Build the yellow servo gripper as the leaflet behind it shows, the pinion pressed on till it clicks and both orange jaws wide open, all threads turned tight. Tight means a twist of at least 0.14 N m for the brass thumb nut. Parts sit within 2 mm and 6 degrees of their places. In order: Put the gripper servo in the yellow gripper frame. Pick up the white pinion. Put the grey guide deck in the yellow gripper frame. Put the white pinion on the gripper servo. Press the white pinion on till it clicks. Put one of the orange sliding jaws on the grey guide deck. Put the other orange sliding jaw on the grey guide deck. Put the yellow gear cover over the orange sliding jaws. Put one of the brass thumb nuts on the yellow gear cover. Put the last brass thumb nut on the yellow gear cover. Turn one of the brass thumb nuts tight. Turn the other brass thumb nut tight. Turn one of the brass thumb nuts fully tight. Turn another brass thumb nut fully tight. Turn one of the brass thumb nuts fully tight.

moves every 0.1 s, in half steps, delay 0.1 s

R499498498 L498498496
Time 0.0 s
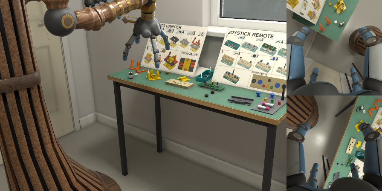C521 R500596628493594533591493540195t500390679i609500679m500609679r391500679e427541536 L436576742523597494549483415195t500610679i610500679m500390679r390500679e340528683

Li503500499r497500499
R498500496 Li513500495r487500495
Li523500489r477500489
Li529500483r471500483
Li522500484r478500484
Li512500490r488500490
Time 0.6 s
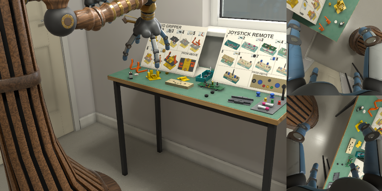C521 R499596628493594533591493540195t500390679i609500679m500609679r391500679e427541536 L436576742523597494549483415195t500610679i637500665m500390679r363500665e339528683

Li505500496r495500496
Li503500497r497500497
Rt500501500i498500500m500498500r502500500
Rt500505501i492500502m500492502r508500502 Li505500496r495500496
Rt500526508i483500505m500483505r517500505
Rt500526507i483500504m500483504r517500504
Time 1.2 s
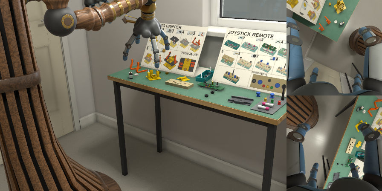C521 R499596628493594533591493540194t500392679i606500680m500606680r394500680e427541536 L436576742523597494549483415195t500610679i640500663m500390679r360500663e340528683

Rt500527506i483500504m500483504r517500504 Li505500496r495500496
Rt500527503i483500503m500483503r517500503
Rt500527501i483500502m500483502r517500502 Li502500498r498500498
Rt500527499i483500501m500483501r517500501
Rt500526496i483500500m500483500r517500500
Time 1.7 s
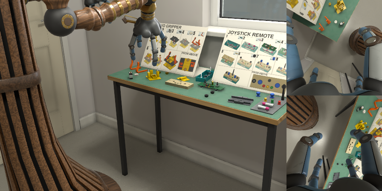C521 R499596628493594533591493540123t500437688i580500686m500580686r420500686e427541536 L436576742523597494549483415195t500610679i646500657m500390679r354500657e340528683

Rt500527493i483500499m500483499r517500499
Rt500524493i483500499m500483499r517500499
Rt500514495i486500498m500484498r517500498
Rt500506497i490500498m500486498r517500497
Ri493500498m500487499r516500497
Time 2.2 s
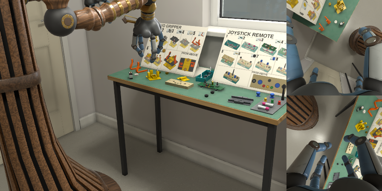C521 R499596628493594533591493540058t500476680i554500685m500554685r446500685e427541536 L436576742523597494549483415195t500610679i646500657m500390679r354500657e340528683

Ri495500498m500488499r516500496
Ri496500497m500489498r516500495
R498498496i496500497m500488497r516500494
Ri496500497m500488497r515500493
R498498496m500489498r515500493
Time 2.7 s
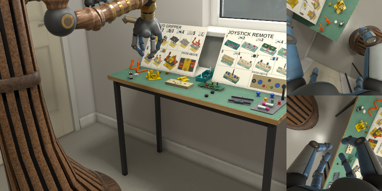C521 R499596628493594533591493540038t500477679i545500680m500535682r471500678e427541536 L436576742523597494549483415195t500610679i646500657m500390679r354500657e340528683

Rm500491498r514500492
Rr514500491
Rr513500491 B501500502
Rr513500490 B505502511
Rr512500490 B511504527
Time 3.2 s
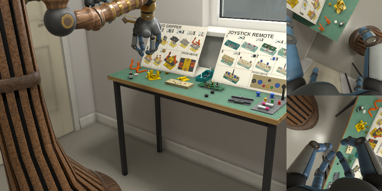C521 R499596628493594533591493540026t500477679i542500679m500523679r493500665e427541536 L435575742523597494549483415195t500610679i646500657m500390679r354500657e339528683

Rr511500489 B518507544
Rr511500489 B523509555
Rr510500488 B525510560
R500500500r510500488 B524510559
Rr509500488 B521509552
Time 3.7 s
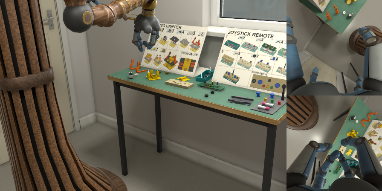C521 R497596656488594531583493555026t500478679i542500679m500523679r511500649e442541552 L415576757524597498563483424195t500610679i646500657m500390679r354500657e331528682

Rr508500487 B516506539
Rr508500487 B508503521
Rr507500487
Rr505500488
Rr503500490
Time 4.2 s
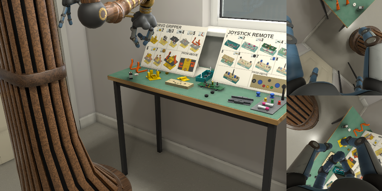C521 R493596674484594529576493565026t500478679i542500679m500523679r524500629e450541564 L399576765524597501572483433195t500610679i646500657m500390679r354500657e324528679

Rr501500492
Rr500500494 L502502504
Rr500500494
Rr499500495
hold
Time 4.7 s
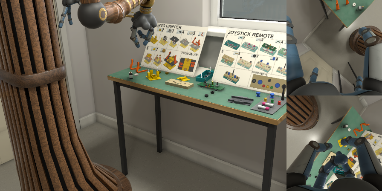C521 R493596674484594529576493565026t500478679i542500679m500523679r526500616e451541565 L399576765524597501572483432195t500610679i646500657m500390679r354500657e324528680

Rr500500499
hold
R499502498 L501502497
R500510500e502510504 L501510497e502510504
R501520497e502524504 L501520497e501524502
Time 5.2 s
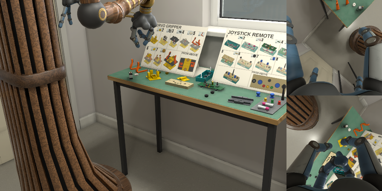C521 R493596674484594529576493564026t500478679i542500679m500523679r526500614e451541564 L399576765524597501572483432195t500610679i646500657m500390679r354500657e324528680

R500532496e501536502 L499530498e501536502
R498540496e501540502 L499538498e501540502
R499548498e501540502 L500548496e502542499
R501548497e501540502 L500546496e502540499
R501542497e501540502 L499540498e503540501
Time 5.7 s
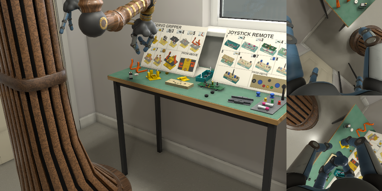C521 R493606674484594529576493565026t500478679i542500679m500523679r526500614e451550565 L399586765524597501572483432195t500610679i646500657m500390679r354500657e324538680

R501538497e501540502 L499538498e501540502
R499538498e501540502 L500538496e501540502
R498538496e501540502 L500538496e501540502
R500540496e501540502 L501538497e501540502
R501538497e501540502 L501536497e501540502
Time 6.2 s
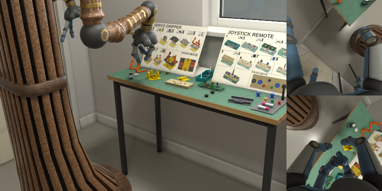C521 R493618674484594529576493565026t500478679i542500679m500523679r526500614e451561564 L399598765524597501572483432195t500610679i646500657m500390679r354500657e324549680

R499536498e501540502 L499536498e501540502
R499538498e501540502 L498538496e501540502
R501538497e501540502 L500538496e501540502
R501538497e501540502 L501538497e503540501
R501536497e501540502 L501536497e502540504
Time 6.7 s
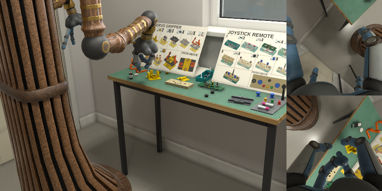C521 R493629674484594529576493565026t500478679i542500679m500523679r526500614e451572564 L399609765524597501572483432195t500610679i646500657m500390679r354500657e324560680

R499538498e501540502 L499536498e501540502
R499538498e501540502 L499536498e501540502
R498538496e501540502 L500536496e501540502
R500530496e501540502 L500528496e500540504
R501518497e502532504 L499518498e500530504
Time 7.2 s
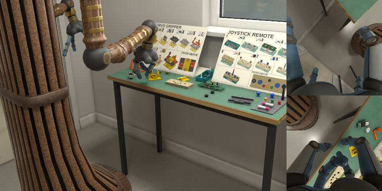C521 R493640674484594529576493565026t500478679i542500679m500523679r526500614e451584564 L399620765524597501572483432195t500610679i646500657m500390679r354500657e324571680

hold
hold
hold
R499502498
hold
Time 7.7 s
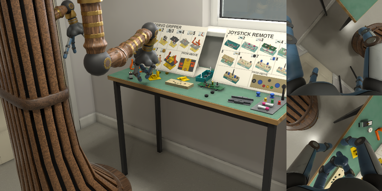C521 R493642674484594529576493565026t500478679i542500679m500523679r526500614e451587565 L399622765524597501572483432195t500610679i646500657m500390679r354500657e324575680

R501500497 L501500497t500497500m500502500
R512500501501510502500 L513502490502496499500t500492500m500508500
R523500507502522504500 L526502479503490501500t500488500m500512500
R540498515504536505500 L548506465505484502500t500490500m500511500
R556498521506550504500 L565510455509478500500t500493500m500511500e521516464
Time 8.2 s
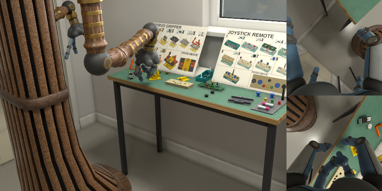C521 R496642675485594531581494558026t500478679i542500679m500523679r526500614e451588565 L402623763524597503574483435183t500601679i646500657m500399679r354500657e326577678

R564498524507558506500 L578512449515476493500t500495500m500511500e505510458
R565496528509560505500 L581514446519474489500t500495500m500511500e491502456
R563496528508560503500 L582514443518472487500t500494500m500511500e488500459
R564496526509562500500 L581512441513474485500t500493500m500511500e497500469
R565496528511562500500 L580514444507476486500t500492500m500511500e513506476
